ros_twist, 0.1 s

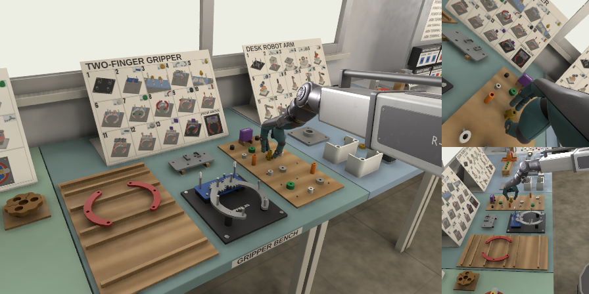R 753 -176 32, 0 1 -100, 100 6 0, 27, tips 15 26 122, 23 68 123, 6 68 123, -9 32 78, -18 32 70. Base. Camera 83 401 510, 75 -45 -48, -49 -87 5

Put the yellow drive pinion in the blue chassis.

twist: {linear: {x: 0.000, y: 0.000, z: 0.000}, angular: {x: 0.00, y: 0.00, z: 0.00}}
gripper: {position: 0.017}
thumb: {thumb_x: 0.000, thumb_y: 0.013, thumb_z: 0.000}
index: {index_x: 0.000, index_y: -0.019, index_z: -0.004}
middle: {middle_x: 0.000, middle_y: 0.000, middle_z: 0.000}
ring: {ring_x: 0.000, ring_y: 0.000, ring_z: 0.000}
little: {little_x: 0.000, little_y: 0.000, little_z: 0.000}
cmd_vel: {linear: {x: 0.000, y: 0.000}, angular: {z: 0.00}}
